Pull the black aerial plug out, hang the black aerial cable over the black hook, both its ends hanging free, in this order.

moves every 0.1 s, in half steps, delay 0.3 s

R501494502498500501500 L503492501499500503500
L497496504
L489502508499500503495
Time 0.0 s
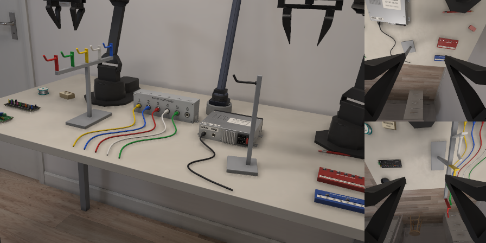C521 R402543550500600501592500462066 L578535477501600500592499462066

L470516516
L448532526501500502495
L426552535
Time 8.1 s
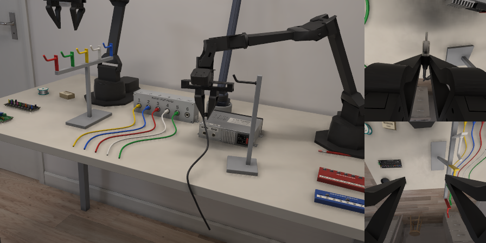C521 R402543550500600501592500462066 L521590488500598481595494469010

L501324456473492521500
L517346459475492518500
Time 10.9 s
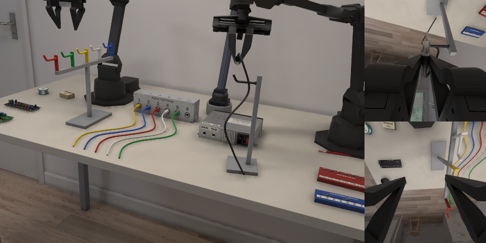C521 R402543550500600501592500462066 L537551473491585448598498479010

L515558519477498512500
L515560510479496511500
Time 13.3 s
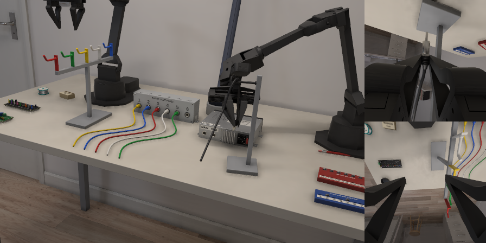C521 R402543550500600501592500462066 L543594475507560420600501509010

hold
hold
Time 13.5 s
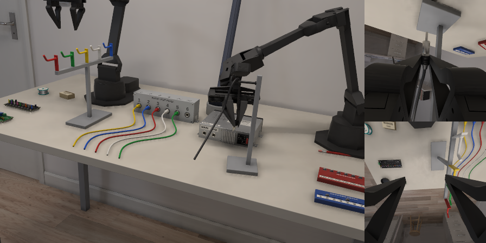C521 R402543550500600501592500462066 L543594475507560420600501509010

hold
hold
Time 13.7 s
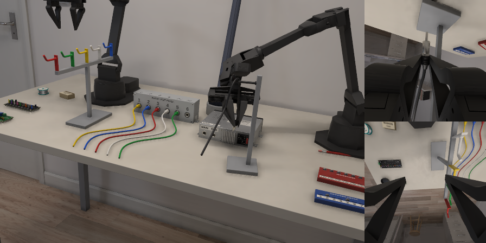C521 R402543550500600501592500462066 L543594475507560420600501509010

hold
hold
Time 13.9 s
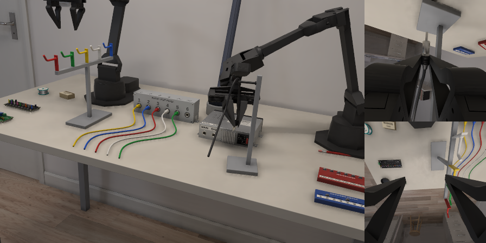C521 R402543550500600501592500462066 L543594475507560420600501509010

hold
hold
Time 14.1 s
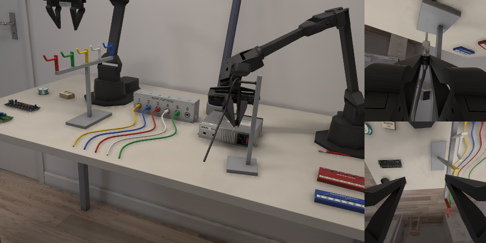C521 R402543550500600501592500462066 L543594475507560420600501509010

L497496499499498503537
hold
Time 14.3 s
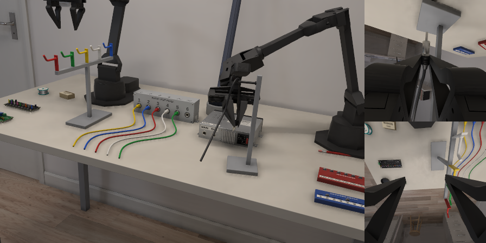C521 R402543550500600501592500462066 L543594475507560420600501509010

hold
hold
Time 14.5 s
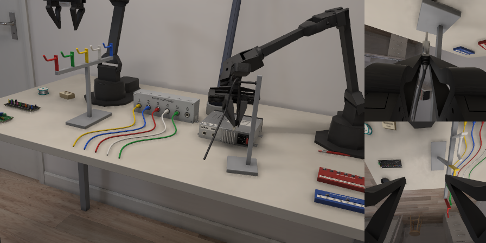C521 R402543550500600501592500462066 L543594475507560420600501509010

hold
hold
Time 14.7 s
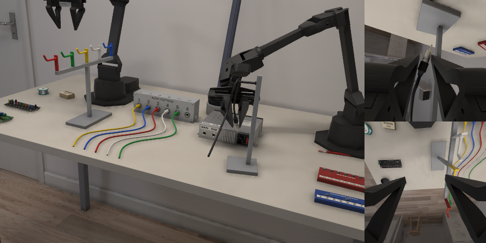C521 R402543550500600501592500462066 L543595475507560420600501509024

L496492502501500502500
L495490512505500502500
